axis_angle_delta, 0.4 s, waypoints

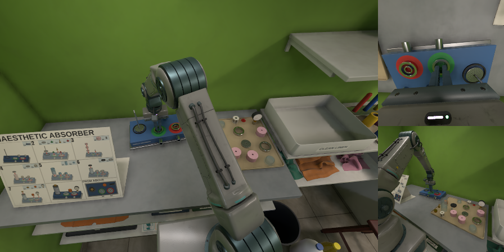R 610 206 78, 0 1 -100, -9 100 1, 7. Base. Camera 2 139 723, 67 -10 -73, -15 -99 0

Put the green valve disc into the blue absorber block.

position: 0.0 0.0 -0.4; gripper: 0.4
base: 0.0 0.0 0.0
